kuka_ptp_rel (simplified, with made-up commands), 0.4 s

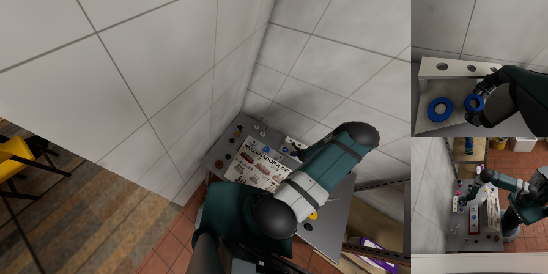R joints 38 68 98 -24 28, 534 -332 36, 24 18 -95, 50 -87 -4, 34, tips 15 22 124, 24 70 126, 6 71 125. Torso joints 755. Base. Camera 6 188 931, 49 12 -86, 24 -97 0

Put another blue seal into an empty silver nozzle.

PTP_REL {A1 -0.68, A2 -12.14, A3 12.74, A4 -0.29, A5 0.35}
GRIP(19.0)
SET_thumb({thumb_x 0.5, thumb_y 1.7, thumb_z -0.5})
SET_index({index_x -0.3, index_y -1.4, index_z -0.3})
SET_middle({middle_x 0.0, middle_y -1.0, middle_z 0.2})
